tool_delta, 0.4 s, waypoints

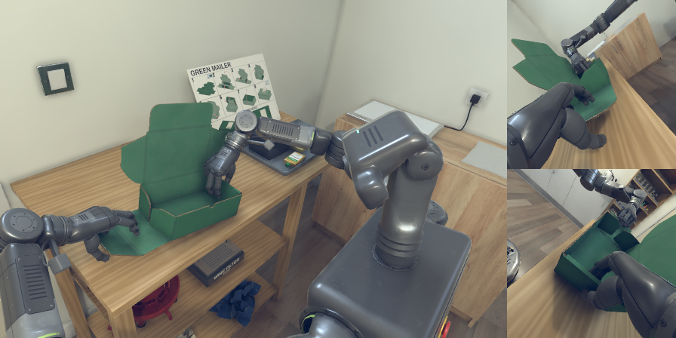R -43 632 787, -8 99 -14, -57 -16 -80, 8, tips 17 32 124, 23 55 124, 6 56 123, -10 43 52, -22 42 51. L -254 604 541, 25 92 29, -60 38 -70, 68, tips 15 -5 124, 24 -88 126, 6 -89 126, -10 -40 66, -22 -39 59. Base. Camera 1531, 5 56 82, 100 -9 0

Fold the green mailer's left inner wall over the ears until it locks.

R502499517500503500492t499511496i500500499m500500500r500500504l500500500 L499436505515501500499t500499500i500500500m500500500l500500500 B500500500
